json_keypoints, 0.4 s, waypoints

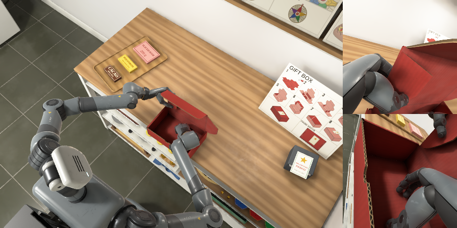R 566 -45 839, -2 2 -100, 67 75 1, 57, tips 17 10 123, 27 84 125, 6 84 125, -16 84 121. L 650 59 970, -2 -87 -50, -100 3 0, 11, tips 17 -31 123, 25 -58 125, 6 -59 124, -14 -61 120. Base. Camera 57 -406 2245, 37 30 -88, 58 -81 -3
{"right": {"points": [567.9, -47.4, 959.3, 540.2, -73.7, 839.2, 591.7, -15.9, 839.6], "thumb": [17.0, 10.0, 123.5], "index": [26.9, 83.8, 124.7], "middle": [5.6, 84.0, 124.5], "ring": [-15.9, 83.6, 121.0]}, "left": {"points": [653.4, 162.7, 1030.0, 635.0, 59.2, 970.1, 665.9, 58.4, 970.1], "thumb": [16.6, -31.2, 123.0], "index": [24.5, -58.5, 124.6], "middle": [5.6, -58.9, 124.2], "ring": [-13.9, -61.5, 120.3]}, "base": [0.0, 0.0, 0.000]}

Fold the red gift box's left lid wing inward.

{"right": {"points": [565.2, -51.3, 984.8, 535.2, -77.4, 865.0, 587.1, -19.1, 864.8], "thumb": [17.1, 9.8, 123.5], "index": [26.7, 83.3, 124.7], "middle": [5.6, 84.4, 124.6], "ring": [-15.8, 83.7, 121.0]}, "left": {"points": [648.0, 190.7, 1029.9, 606.2, 87.9, 969.9, 683.9, 85.7, 970.0], "thumb": [17.4, -3.8, 122.2], "index": [26.9, -85.8, 122.7], "middle": [5.6, -79.0, 124.3], "ring": [-15.3, -78.5, 121.3]}}
